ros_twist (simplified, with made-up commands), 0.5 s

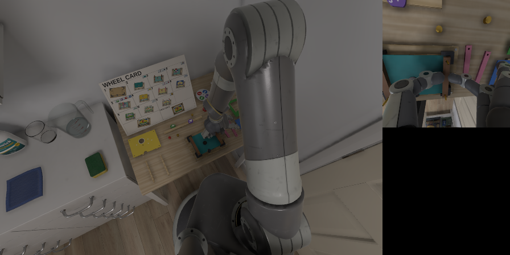R 425 198 33, 10 -10 -99, 72 -68 14, 6, tips 0 -16 159, 30 113 166, 0 14 161, -30 113 166. Base. Head 20 62. Camera 0 179 860, 44 16 -88, 35 -94 0

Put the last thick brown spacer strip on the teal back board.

twist: {linear: {x: 0.003, y: 0.002, z: -0.009}, angular: {x: 0.00, y: 0.00, z: 0.00}}
gripper: {position: 0.000}
thumb: {thumb_x: 0.000, thumb_y: 0.000, thumb_z: 0.000}
index: {index_x: 0.000, index_y: 0.000, index_z: 0.000}
middle: {middle_x: 0.000, middle_y: 0.000, middle_z: 0.000}
ring: {ring_x: 0.000, ring_y: 0.000, ring_z: 0.000}
cmd_vel: {linear: {x: 0.000, y: 0.000}, angular: {z: 0.000}}
head: {pan: 0.00, tilt: 0.00}
